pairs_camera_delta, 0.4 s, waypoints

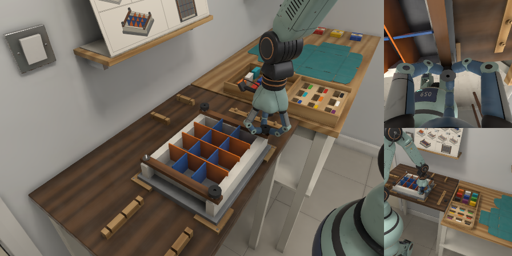R 208 11 758, 2 79 61, 96 -20 21, 21, tips 0 -19 130, 18 6 131, -14 13 131. Base. Camera 554, -2 -79 -61

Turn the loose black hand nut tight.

position x=+0 y=+0 z=-2 rotation rx=+0.6 ry=+14.2 rz=+11.3 grip=-16 thumb thumb_x=+0 thumb_y=+15 thumb_z=-10 index index_x=-28 index_y=-3 index_z=-18 middle middle_x=+20 middle_y=-20 middle_z=-21 | base forward=-1 left=+0 turn_left=+0.0
